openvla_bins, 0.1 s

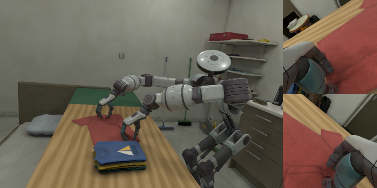R -271 164 1453, -6 97 25, -93 4 -37, 33, tips 21 31 153, 30 84 154, 6 84 155. L -66 258 1170, -5 97 25, 93 -4 36, 32, tips 22 -32 153, 30 -85 155, 6 -85 154. Base. Camera 551, 11 -97 -22

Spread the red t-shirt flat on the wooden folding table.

123 129 126 125 126 134 70 128 128 128 128 128 128 128 128 128 124 128 126 126 126 133 69 128 128 128 128 128 128 128 128 128 128 128 128
